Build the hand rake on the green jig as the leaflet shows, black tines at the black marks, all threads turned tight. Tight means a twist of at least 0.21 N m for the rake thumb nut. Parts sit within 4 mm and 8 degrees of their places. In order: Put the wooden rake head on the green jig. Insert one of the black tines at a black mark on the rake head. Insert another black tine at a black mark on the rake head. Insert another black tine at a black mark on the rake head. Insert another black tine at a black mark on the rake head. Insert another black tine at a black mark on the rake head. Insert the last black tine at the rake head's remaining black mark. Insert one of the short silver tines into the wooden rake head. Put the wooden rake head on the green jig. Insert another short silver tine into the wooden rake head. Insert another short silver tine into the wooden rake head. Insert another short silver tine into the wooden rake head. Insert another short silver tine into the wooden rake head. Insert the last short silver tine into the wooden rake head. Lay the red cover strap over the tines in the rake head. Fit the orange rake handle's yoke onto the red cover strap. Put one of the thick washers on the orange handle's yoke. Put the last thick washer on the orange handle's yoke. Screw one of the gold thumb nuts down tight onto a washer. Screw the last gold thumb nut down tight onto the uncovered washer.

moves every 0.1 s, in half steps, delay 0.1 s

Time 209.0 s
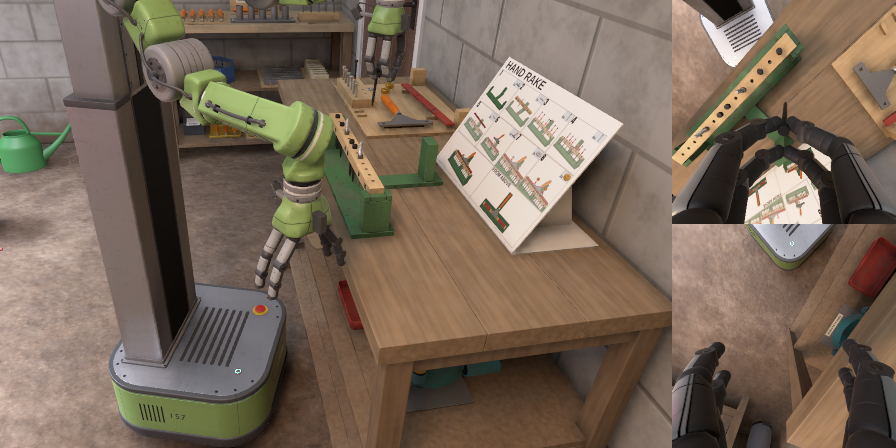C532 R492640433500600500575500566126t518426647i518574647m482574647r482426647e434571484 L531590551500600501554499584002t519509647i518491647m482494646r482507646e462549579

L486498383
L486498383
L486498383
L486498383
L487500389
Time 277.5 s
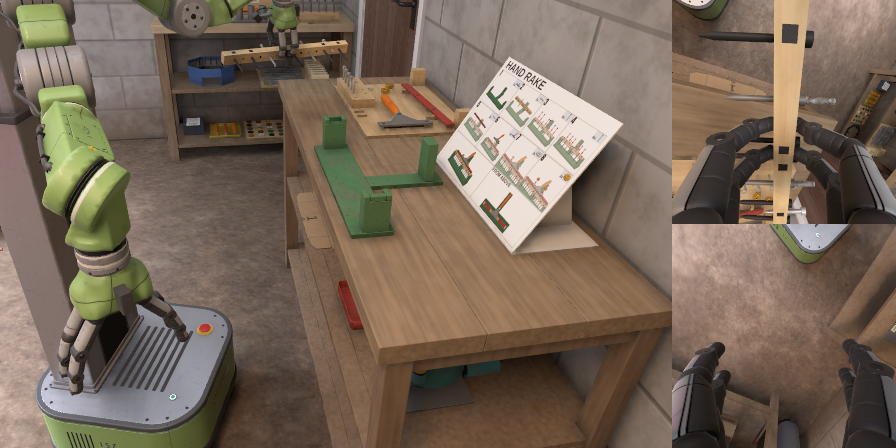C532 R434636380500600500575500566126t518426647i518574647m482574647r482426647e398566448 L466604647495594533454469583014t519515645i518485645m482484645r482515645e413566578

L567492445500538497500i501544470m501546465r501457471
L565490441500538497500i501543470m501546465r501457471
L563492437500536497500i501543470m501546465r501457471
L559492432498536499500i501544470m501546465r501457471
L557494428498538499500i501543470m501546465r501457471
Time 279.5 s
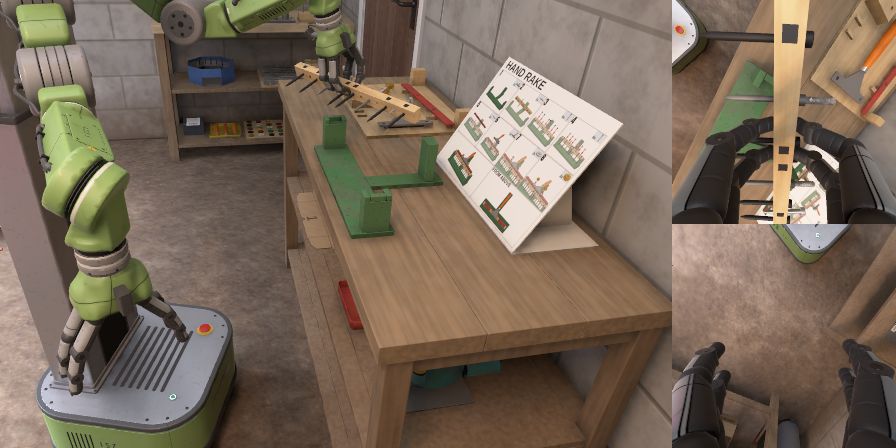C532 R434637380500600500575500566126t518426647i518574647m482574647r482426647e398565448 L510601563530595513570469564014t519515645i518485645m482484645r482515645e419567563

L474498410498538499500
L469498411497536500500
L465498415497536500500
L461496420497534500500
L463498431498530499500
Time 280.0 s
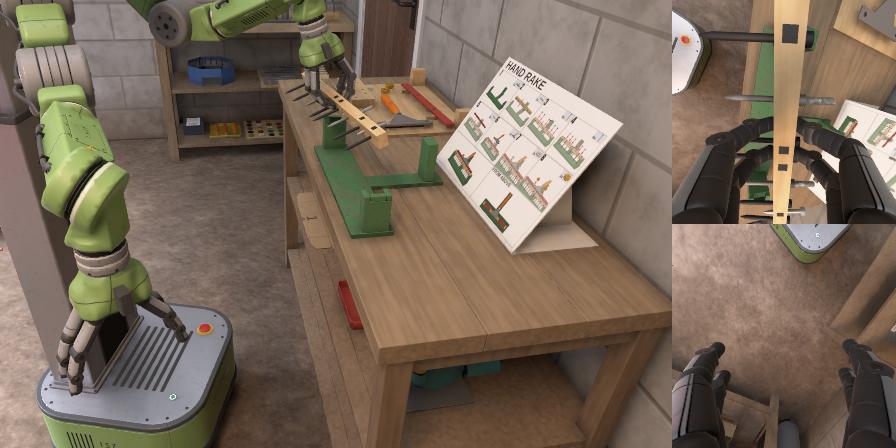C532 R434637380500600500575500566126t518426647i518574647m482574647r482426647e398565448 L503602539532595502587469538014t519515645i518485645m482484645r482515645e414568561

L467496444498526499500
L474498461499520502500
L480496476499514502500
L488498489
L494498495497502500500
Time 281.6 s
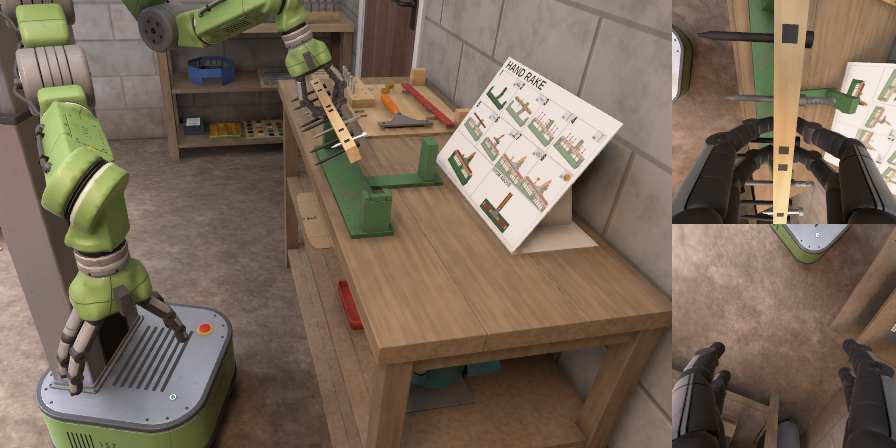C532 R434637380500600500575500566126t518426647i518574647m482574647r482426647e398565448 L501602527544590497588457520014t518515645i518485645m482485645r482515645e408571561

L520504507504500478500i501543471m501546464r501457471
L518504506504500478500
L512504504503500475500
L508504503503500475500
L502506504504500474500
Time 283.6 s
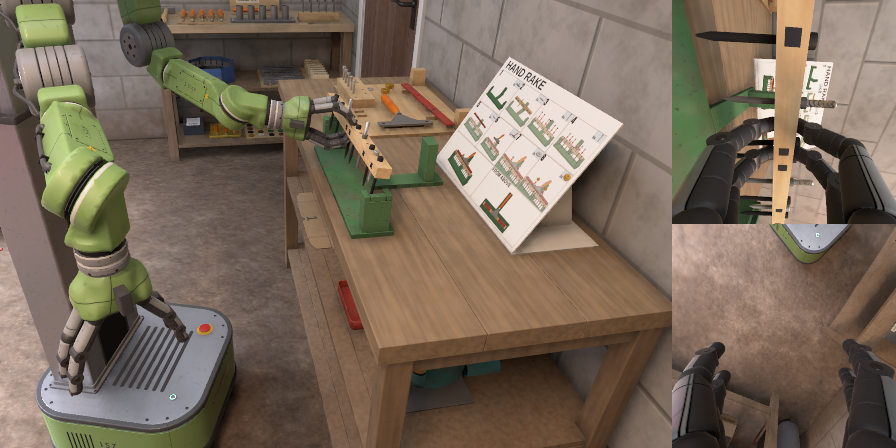C532 R434637380500600500575500566126t518426647i518574647m482574647r482426647e398565448 L512614530599513510513401504013t518515645i518486645m482484645r482515645e393583571

L500506500t501470483i501541474r501457471
L499500502500500493500
hold
L498496503
hold
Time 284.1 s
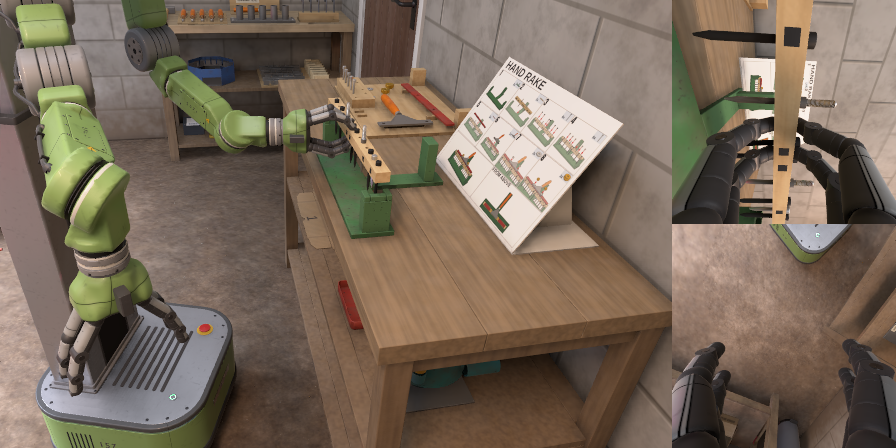C532 R434637380500600500575500566126t518426647i518574647m482574647r482426647e398565448 L512616530600499509499400501013t518515645i518486645m482484645r482515645e396584568

Lt500469481i500543469m500544469r500456469
hold
hold
hold
hold
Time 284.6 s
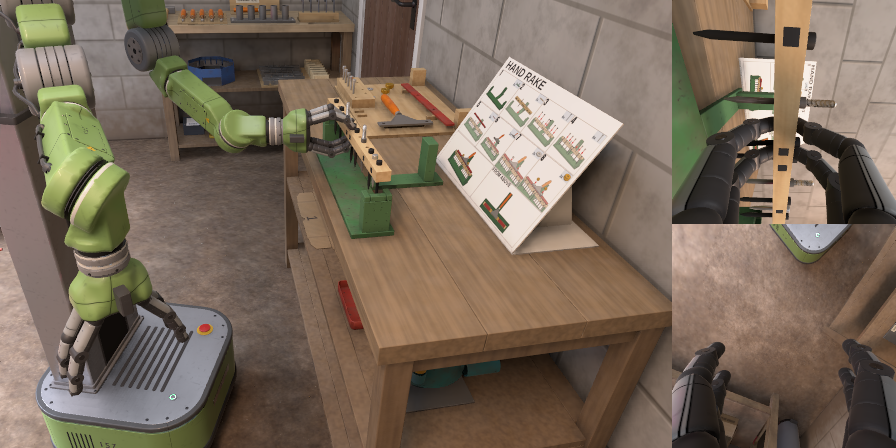C532 R434637380500600500575500566126t518426647i518574647m482574647r482426647e398565448 L512616530600499510499400501013t518515645i518486645m482484645r482515645e396584568

hold
hold
hold
hold
hold
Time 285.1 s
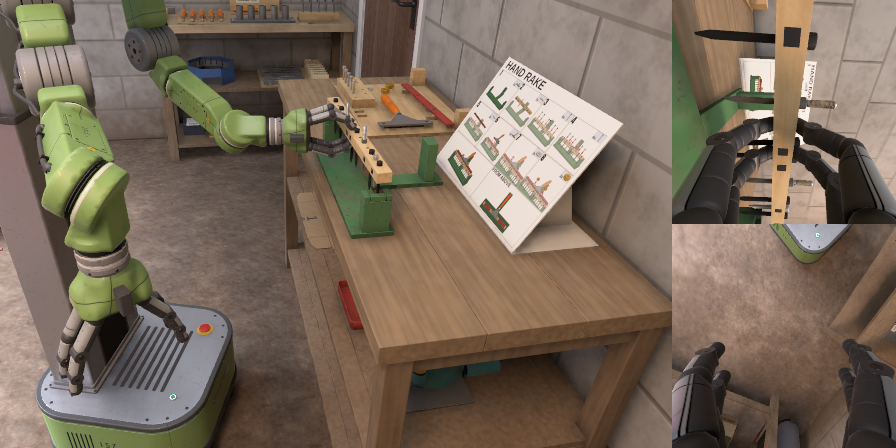C532 R434637380500600500575500566126t518426647i518574647m482574647r482426647e398565448 L512616530600499510499400501013t518515645i518486645m482483645r482514645e395584569

hold
L497498500498502499500
hold
hold
hold
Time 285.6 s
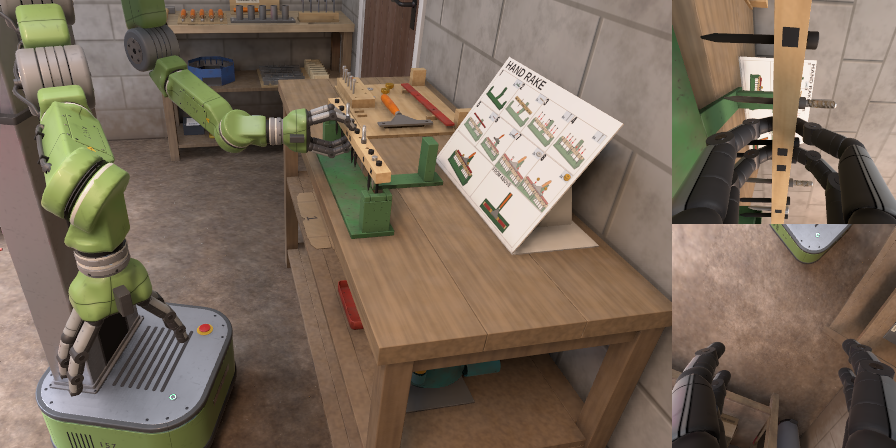C532 R434637380500600500575500566126t518426647i518574647m482574647r482426647e398565448 L513616530600499509499400501013t518514644i518485645m482483646r482514645e395584569

hold
hold
hold
hold
hold
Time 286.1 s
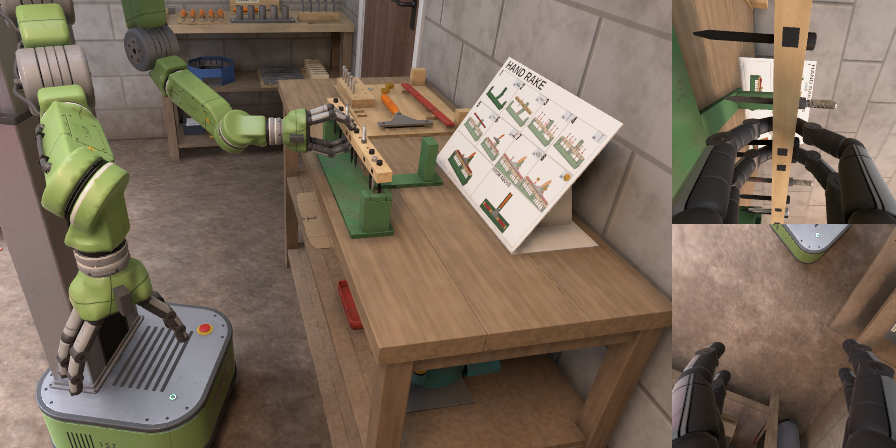C532 R434637380500600500575500566126t518426647i518574647m482574647r482426647e398565448 L512616530600499509499400501013t518514644i518485645m482483646r482514645e395584569

hold
hold
hold
hold
hold
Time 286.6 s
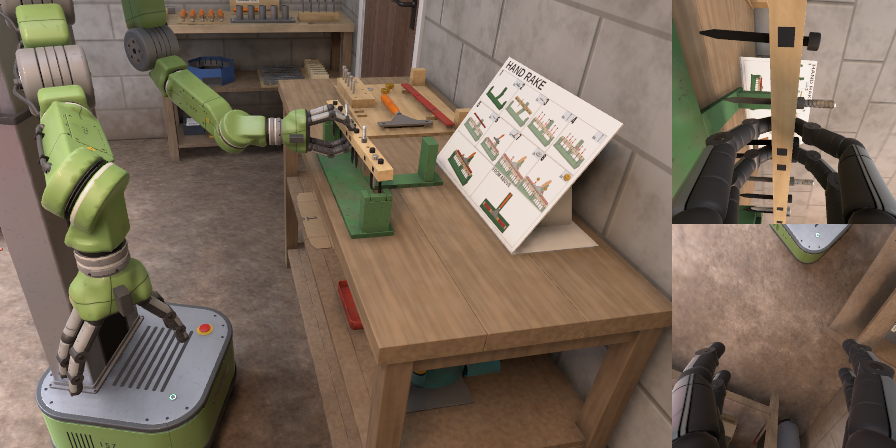C532 R434637380500600500575500566126t518426647i518574647m482574647r482426647e398565448 L512616530600499509499400502013t518514644i518485645m482483646r482514644e395584569

hold
hold
Lt500472483r500458470
hold
hold
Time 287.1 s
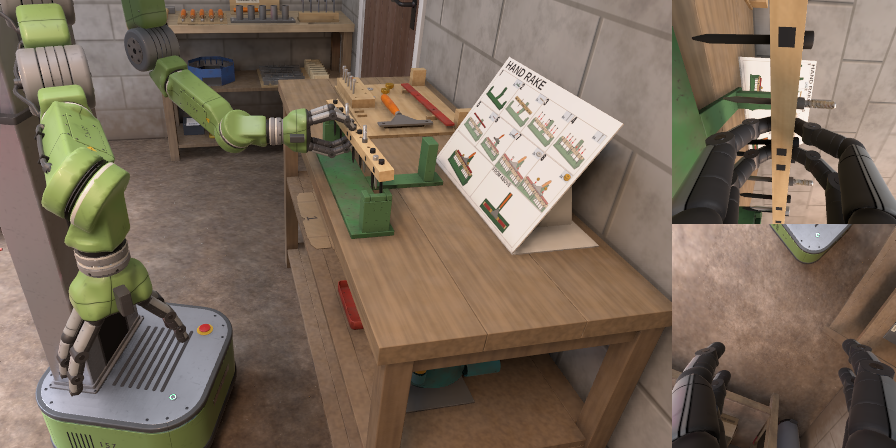C532 R434637380500600500575500566126t518426647i518574647m482574647r482426647e398565448 L512616530600499509499400501013t518513644i518485645m482483646r482513644e395584569

hold
hold
hold
hold
hold
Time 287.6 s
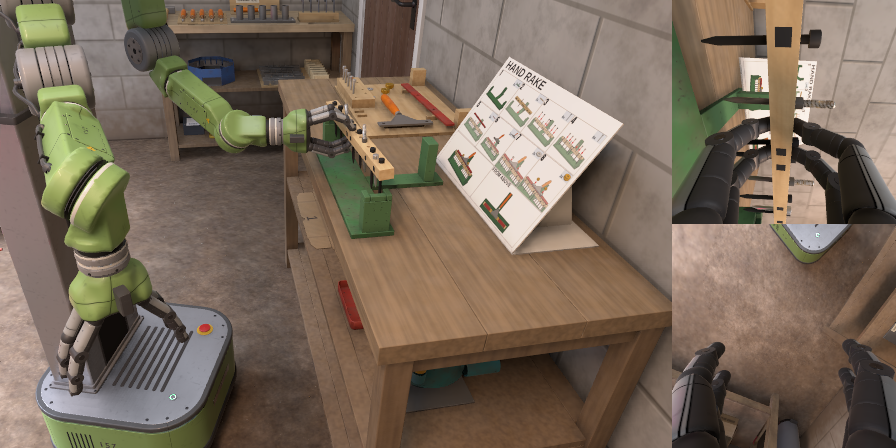C532 R434637380500600500575500566126t518426647i518574647m482574647r482426647e398565448 L513616530600499509499400501013t518513644i518484646m482483646r482513644e396584568

hold
hold
hold
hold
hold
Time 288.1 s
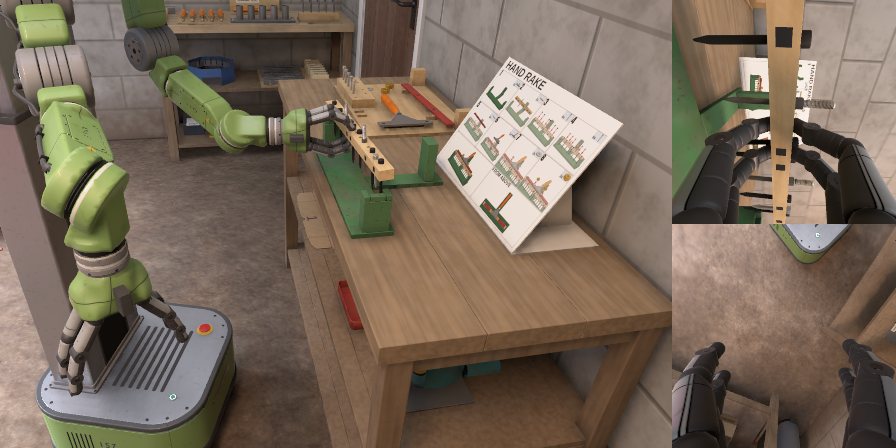C532 R434637380500600500575500566126t518426647i518574647m482574647r482426647e398565448 L512616530600499509499400501013t518513644i518484646m482482646r482513644e395584569

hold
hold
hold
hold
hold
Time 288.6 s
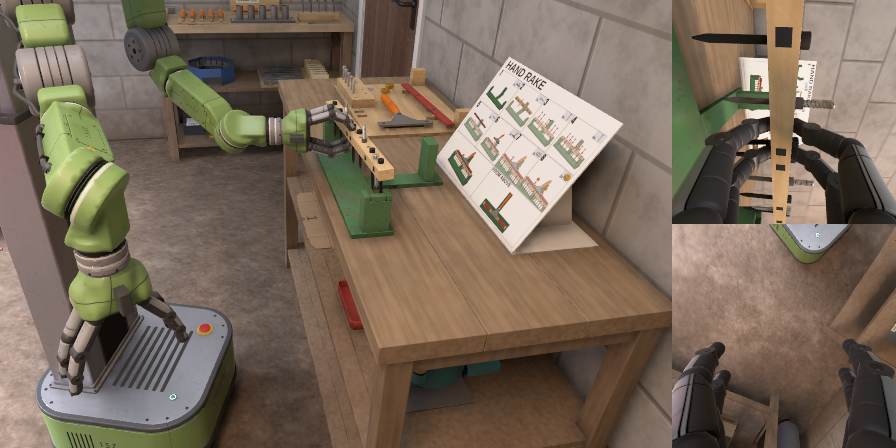C532 R434637380500600500575500566126t518426647i518574647m482574647r482426647e398565448 L512616530600499509499400501013t518513644i518484646m482482646r482513644e395584569

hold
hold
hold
Lm500547467r500459472
hold
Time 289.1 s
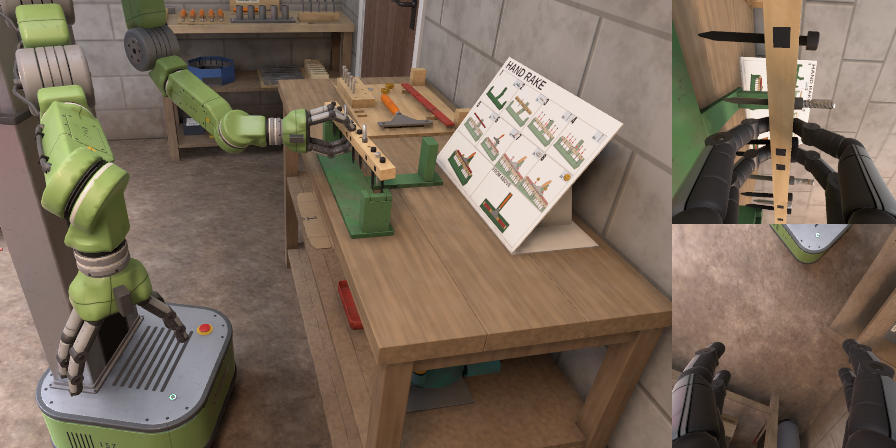C532 R434637380500600500575500566126t518426647i518574647m482574647r482426647e398565448 L512616530600499509499400501013t518513644i518484646m482482646r482513644e395584569

hold
hold
hold
hold
hold
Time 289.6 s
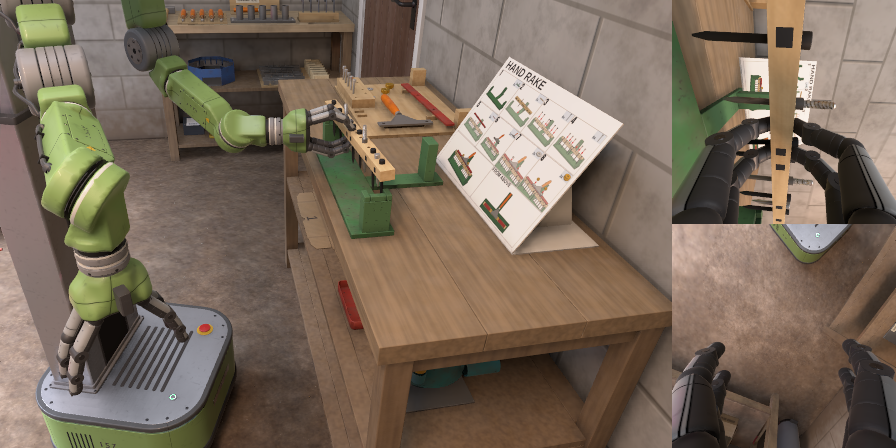C532 R434637380500600500575500566126t518426647i518574647m482574647r482426647e398565448 L512616530600499509499400501013t518513644i518484645m482482646r482513644e395584569

hold
hold
hold
hold
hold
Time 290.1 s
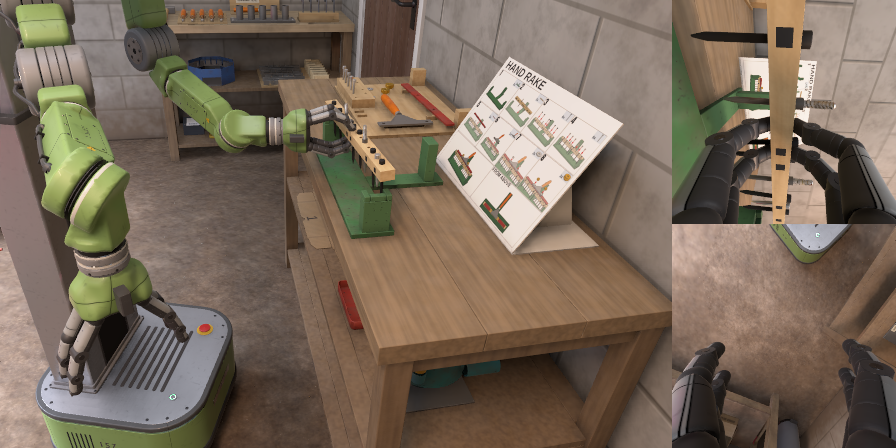C532 R434637380500600500575500566126t518426647i518574647m482574647r482426647e398565448 L512616530600499509499400501013t518513644i518484646m482482646r482513644e395584569

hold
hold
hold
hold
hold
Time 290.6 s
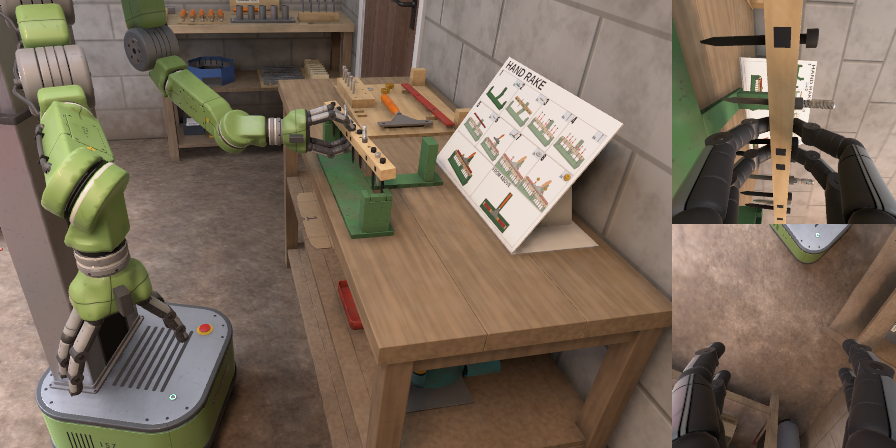C532 R434637380500600500575500566126t518426647i518574647m482574647r482426647e398565448 L512616530600499509499400501013t518513644i518484646m482482646r482513644e395584569

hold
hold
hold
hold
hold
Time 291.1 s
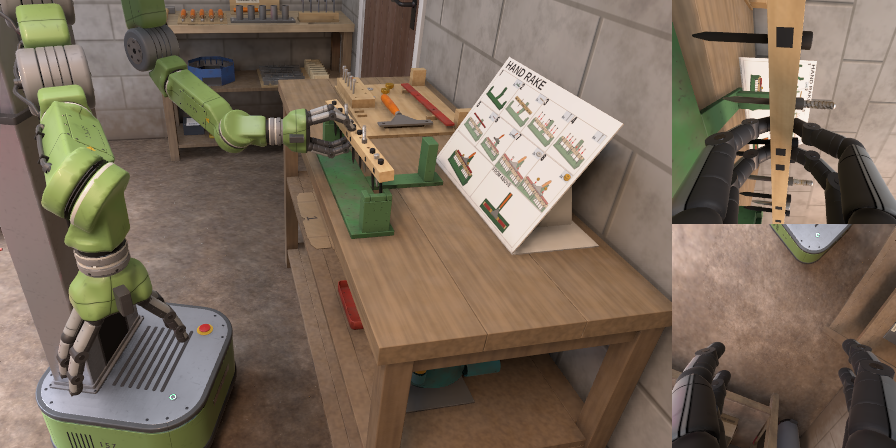C532 R434637380500600500575500566126t518426647i518574647m482574647r482426647e398565448 L512616530600499509499400501013t518513644i518484646m482482646r482513644e395584569

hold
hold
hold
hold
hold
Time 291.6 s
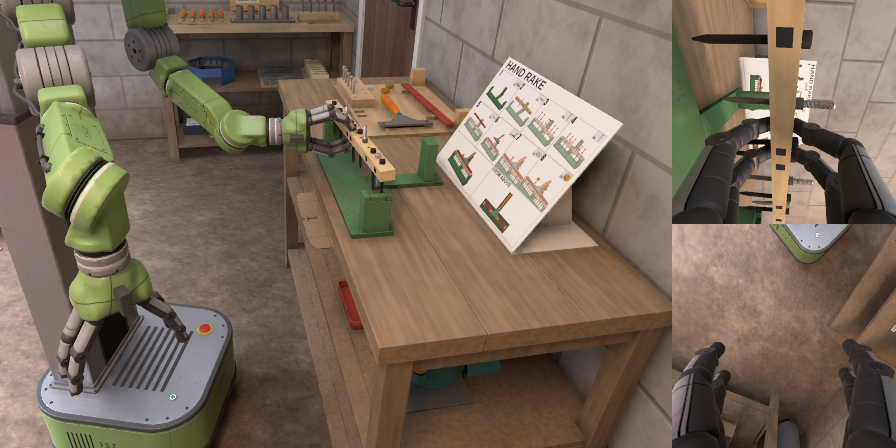C532 R434637380500600500575500566126t518426647i518574647m482574647r482426647e398565448 L512616530600499509499400501013t518513644i518484646m482482646r482513644e395584569

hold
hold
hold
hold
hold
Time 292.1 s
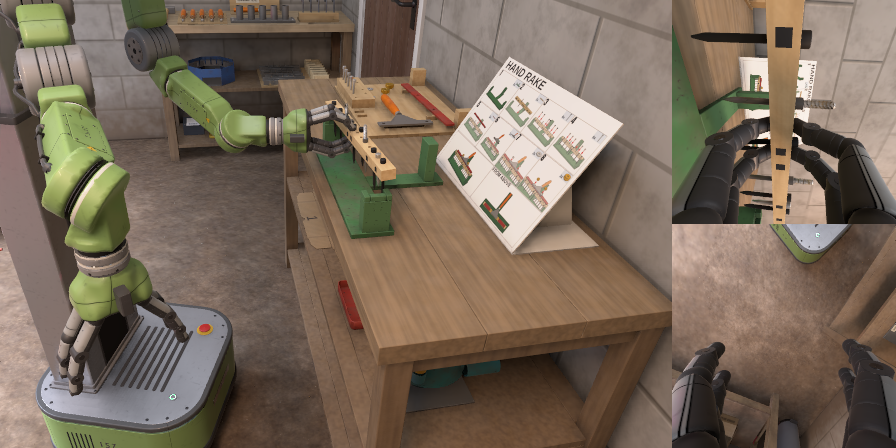C532 R434637380500600500575500566126t518426647i518574647m482574647r482426647e398565447 L513616530600499509499400502013t518512643i518484646m482482646r482513644e396584568

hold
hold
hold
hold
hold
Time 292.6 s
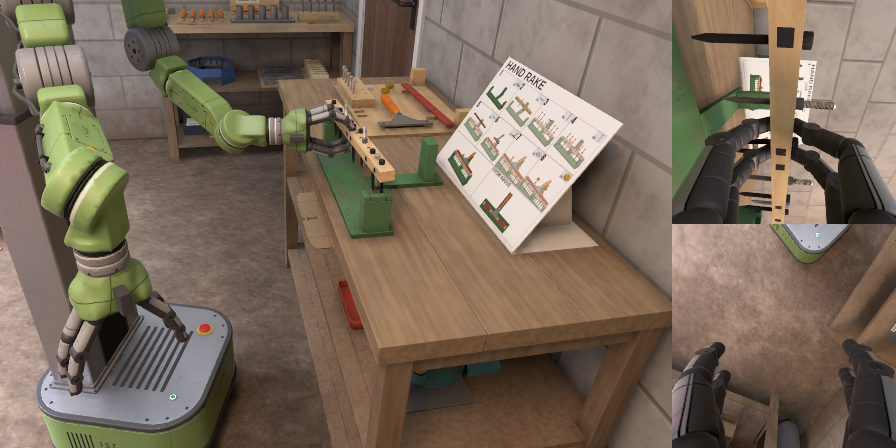C532 R434637380500600500575500566126t518426647i518574647m482574647r482426647e398565448 L512616530600499509499400501013t518513644i518484646m482482646r482513644e395584569

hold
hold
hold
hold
L497496500
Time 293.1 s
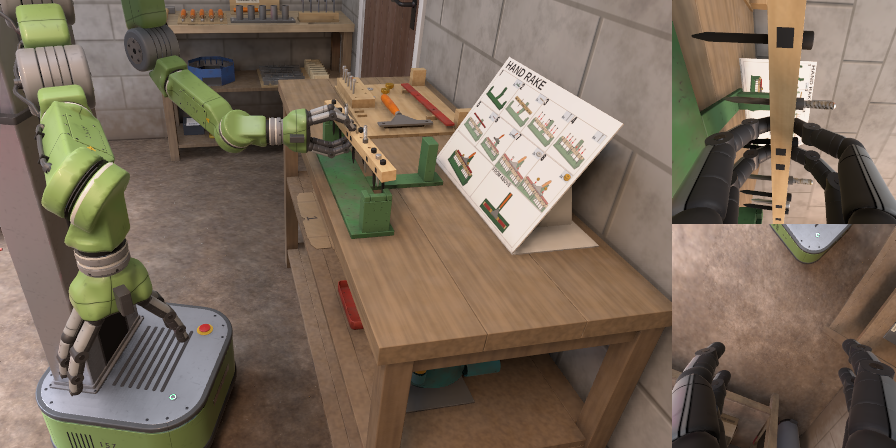C532 R434637380500600500575500566126t518426647i518574647m482574647r482426647e398565448 L512616530600499509499400501013t518513644i518484645m482482646r482513644e395584569

hold
hold
hold
hold
hold
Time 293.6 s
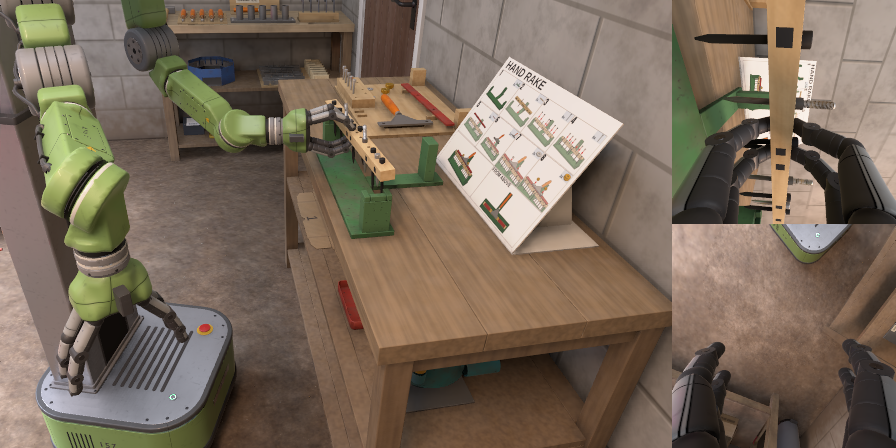C532 R434637380500600500575500566126t518426647i518574647m482574647r482426647e398565448 L512615530600499509499400501013t518513644i518484646m482482646r482512644e395584569

hold
hold
hold
hold
hold
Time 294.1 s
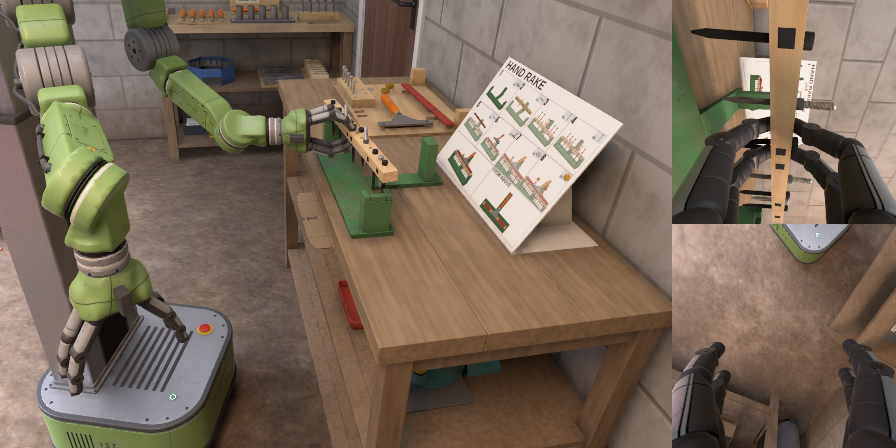C532 R434637380500600500575500566126t518426647i518574647m482574647r482426647e398565448 L512615530600499509499400501013t518513644i518484645m482482646r482512644e395584569

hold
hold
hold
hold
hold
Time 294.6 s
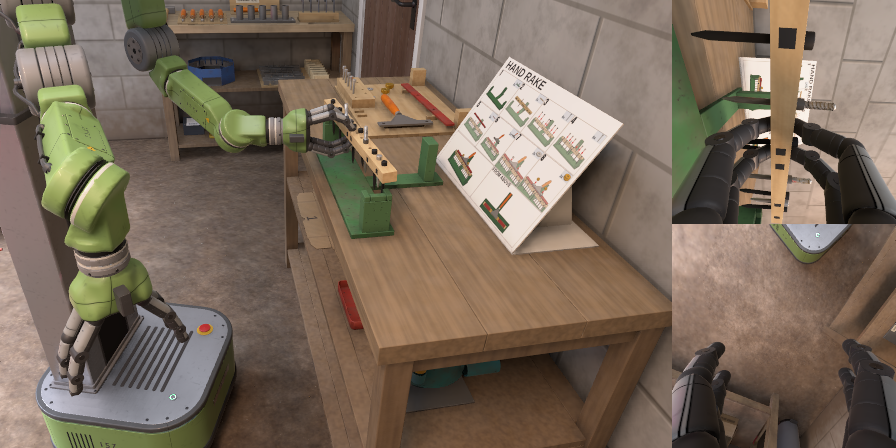C532 R434637380500600500575500566126t518426647i518574647m482574647r482426647e398565448 L512616530600499509499400501013t518513644i518484645m482482646r482512644e395584569

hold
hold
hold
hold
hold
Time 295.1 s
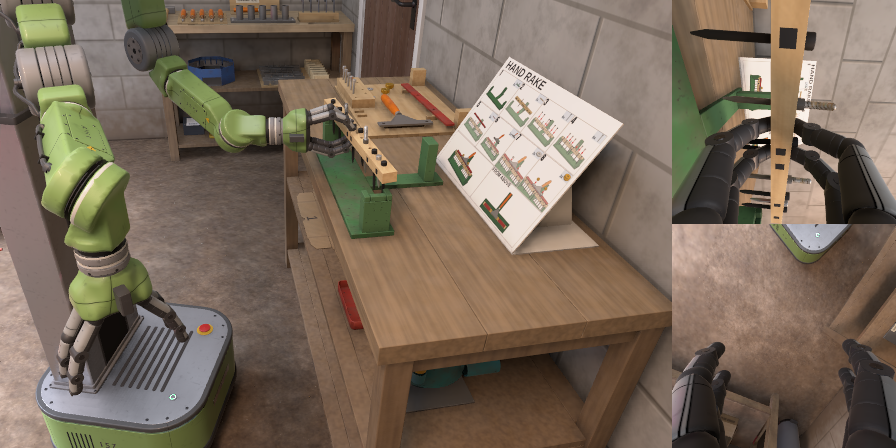C532 R434637380500600500575500566126t518426647i518574647m482574647r482426647e398565448 L512615530600499509499400501013t518513644i518484645m482481646r482512644e395584569

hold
L498504503499502502500
L498510503496508505500
L495516506495510506500
L495514506496510505500
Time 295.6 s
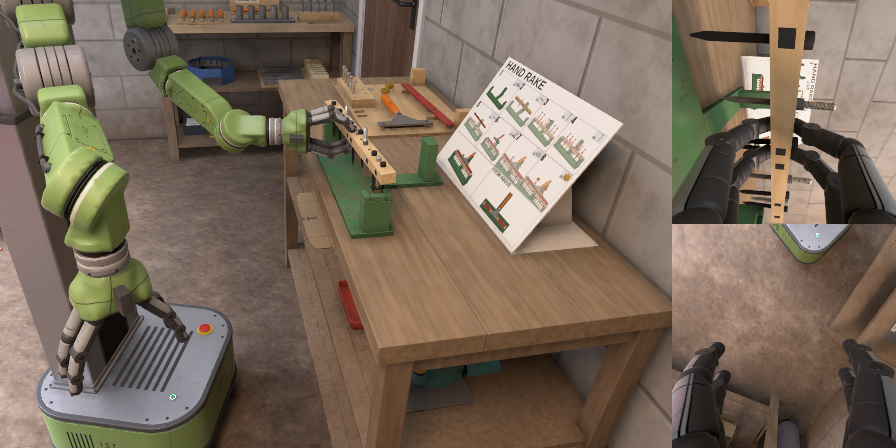C532 R434637380500600500575500566126t518426647i518574647m482574647r482426647e398565448 L512617530600501507501400502013t518513644i518484645m482481646r482512644e395584569

L496514505496508505500
L498510503496506505500
L498504503498504503500
hold
hold
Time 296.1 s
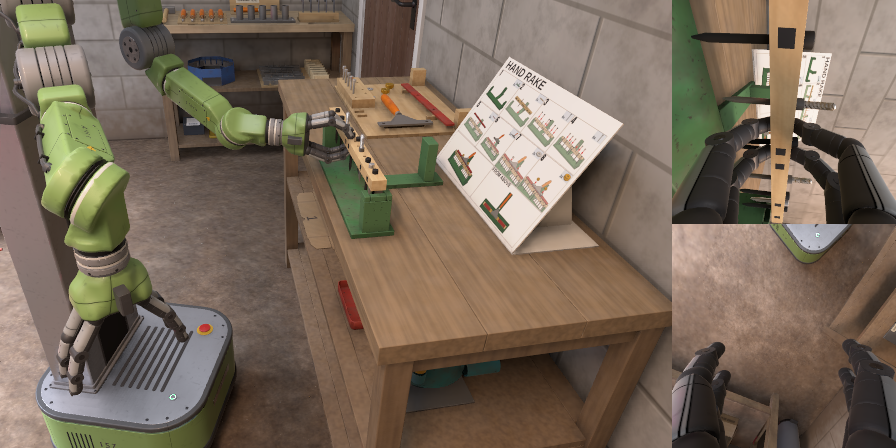C532 R434637380500600500575500566126t518426647i518574647m482574647r482426647e398565448 L512621530600506500506400504013t518513644i518484645m482481646r482512644e392584570

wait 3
L498496503
hold
hold
L497496500
hold
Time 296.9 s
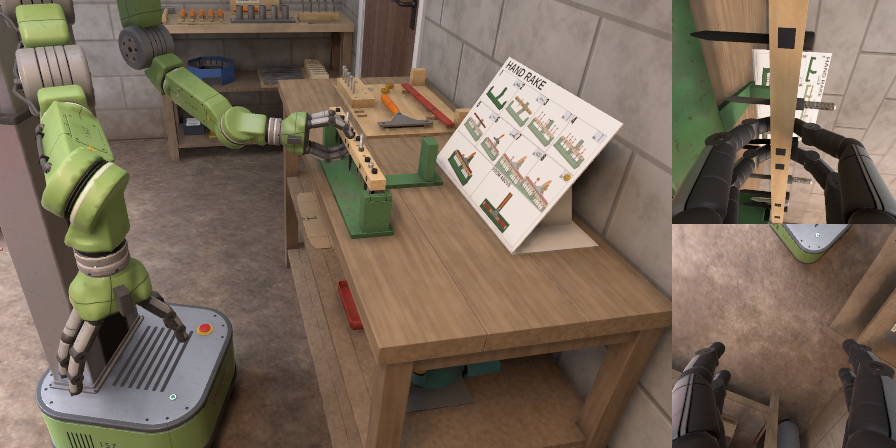C532 R434637380500600500575500566126t518426647i518574647m482574647r482426647e398565448 L512620531600506500506400504013t518513644i518484645m482481646r482512644e392584571

L497498500
L497502500
L498506499500502500500
L500508500
L499508502
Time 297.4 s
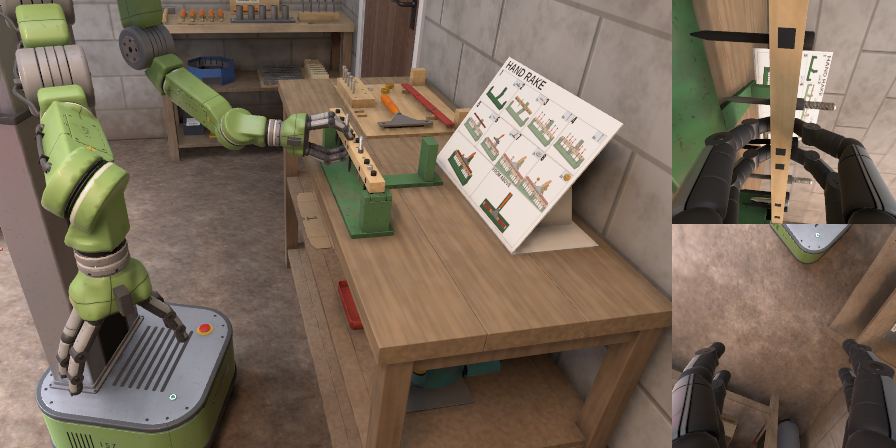C532 R434637380500600500575500566126t518426647i518574647m482574647r482426647e398565448 L512621530600506499506400504013t518513644i518484645m482481646r482512644e392584570

L498510503
L496510502
L497508500
L499504502
hold
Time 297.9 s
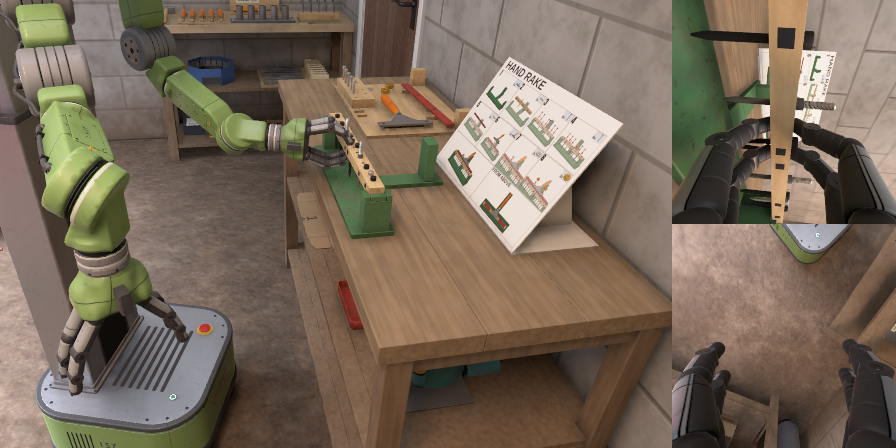C532 R434637380500600500575500566126t518426647i518574647m482574647r482426647e398565448 L512624530600506499506400504013t518513644i518484645m482481646r482512644e393584570

Li500546467m500547467
hold
hold
hold
hold
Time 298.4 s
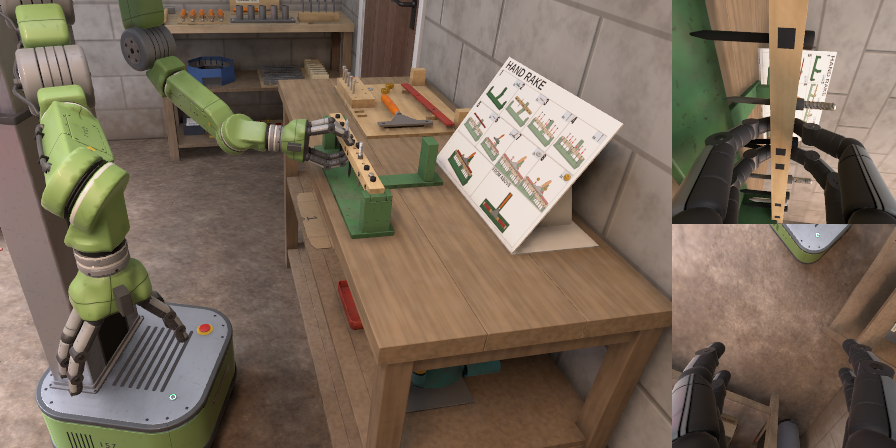C532 R434637380500600500575500566126t518426647i518574647m482574647r482426647e398565448 L512625530600506499506400504013t518513644i518484645m482481646r482512644e393584570

L497498500
hold
hold
hold
hold
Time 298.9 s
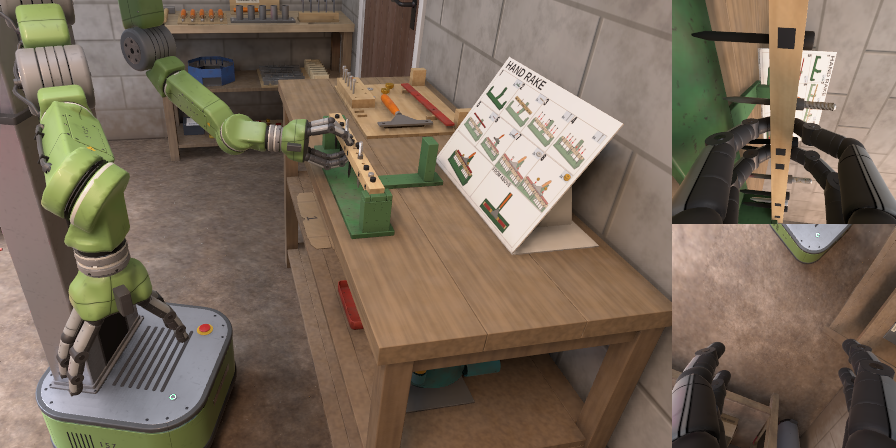C532 R434637380500600500575500566126t518426647i518574647m482574647r482426647e398565448 L512625530600506499506400504013t518513644i518484645m482482646r482512644e393584570

hold
hold
Li500545468m500548467r500459471
hold
hold
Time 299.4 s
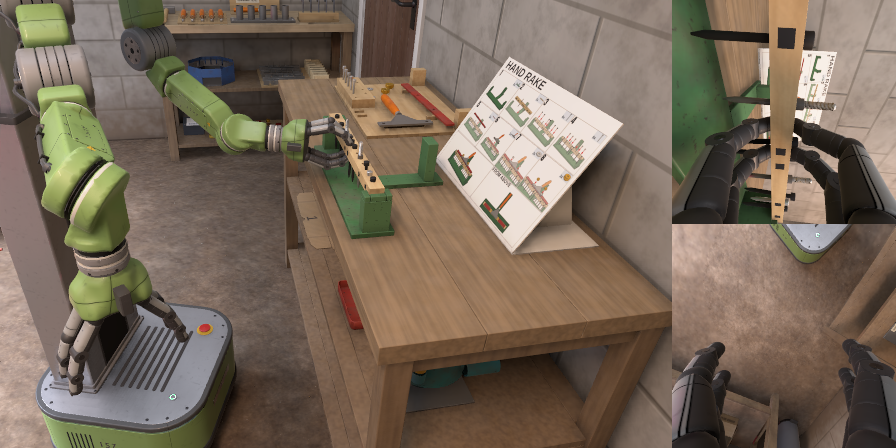C532 R434637380500600500575500566126t518426647i518574647m482574647r482426647e398565448 L512625530600506499506400504013t518513644i518484645m482482646r482512644e393584570

hold
hold
hold
hold
hold
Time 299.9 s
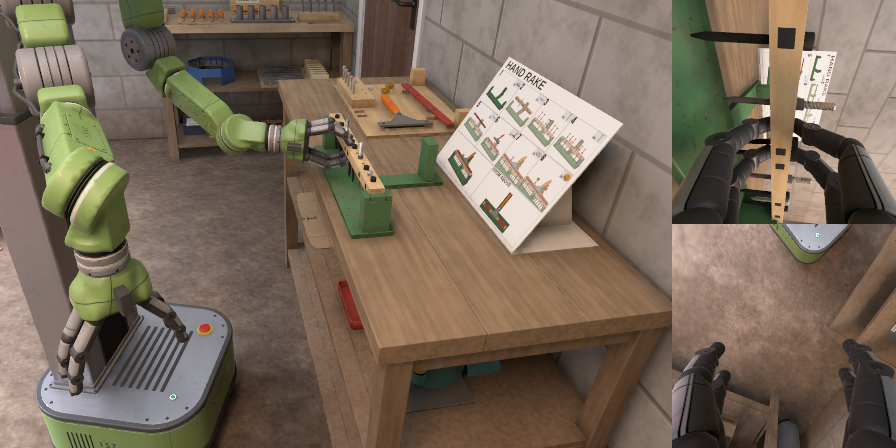C532 R434637380500600500575500566126t518426647i518574647m482574647r482426647e398565447 L512625530600506499506400504013t518513644i518484645m482482646r482512644e393584570

hold
hold
hold
hold
L499500502t501478489i500537479m500539478r500467481
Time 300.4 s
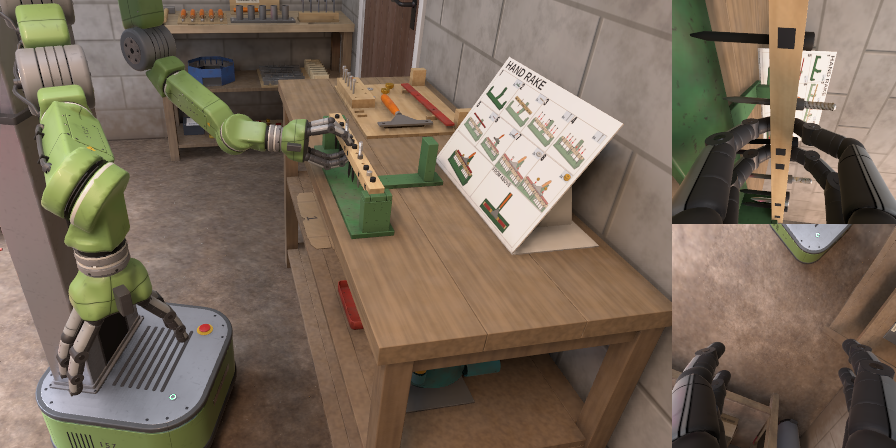C532 R434637380500600500575500566126t518426647i518574647m482574647r482426647e398565447 L512625530600506499506400504013t518513644i518484645m482482646r482512644e393584570

Lt500492497i500514495m500515495r500487495
Lt500501500i500500501m500500501r500500501
Lt500501500i500499500m500499500r500501500
Lt500501499i500499499m500499499
Lt500500499i500500499m500499499r500500499
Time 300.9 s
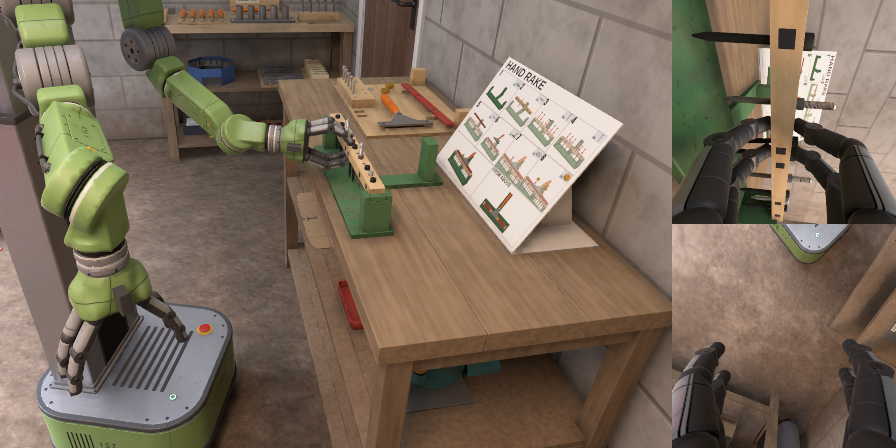C532 R434637380500600500575500566126t518426647i518574647m482574647r482426647e398565447 L512625530600506499506400504018t518516645i518481647m482479648r482515645e393584569

hold
hold
hold
L499500502
hold
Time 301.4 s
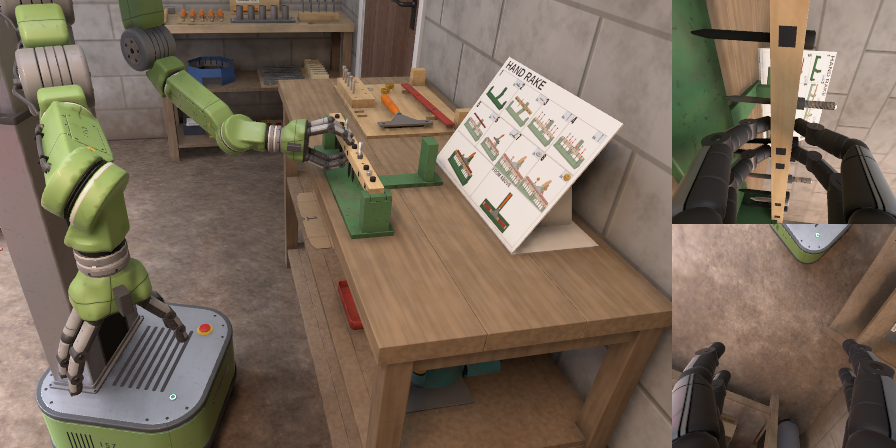C532 R434637380500600500575500566126t518426647i518574647m482574647r482426647e398565447 L512625530600506499506400504020t518516644i518481646m482478647r482515645e393585569

Li500501499
hold
hold
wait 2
L499502502i500501500r500498499
Lt500498499
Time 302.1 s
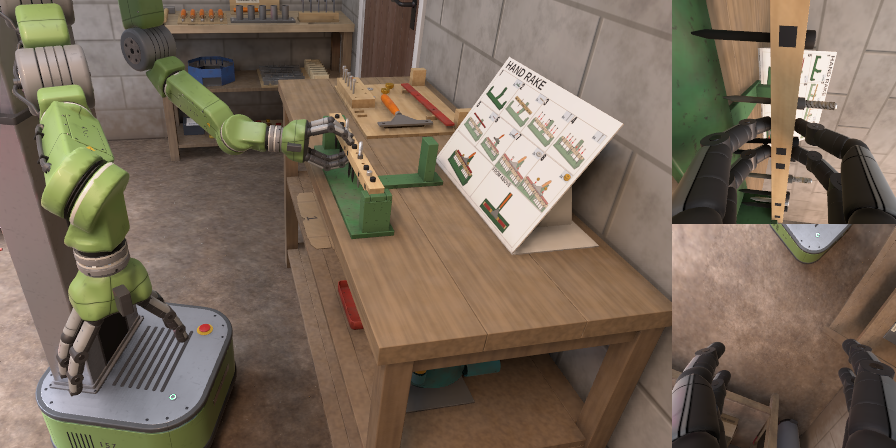C532 R434637380500600500575500566126t518426647i518574647m482574647r482426647e398565447 L512625530600506499506400504020t518516644i518481645m482478647r482516645e393585569

hold
hold
L499500502r500497499
L499498502t500501500i500496501m500497500r500501500
Lt501509502i500490501m500493500r500509501
